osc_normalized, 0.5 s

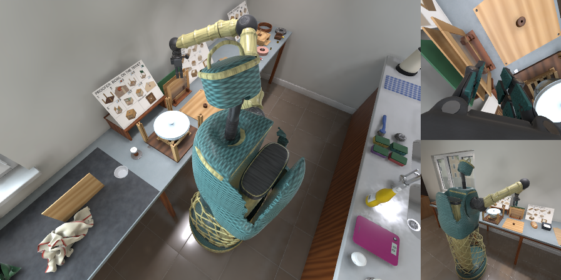R 784 -426 294, 0 0 -100, -74 67 0, 36. Base. Camera -155 398 1237, 34 -45 -83, -78 -63 2

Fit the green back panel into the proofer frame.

[0.191, -0.026, -0.058, 0.002, 0.001, 0.271, 0.36, 0.000, 0.000, -0.001]
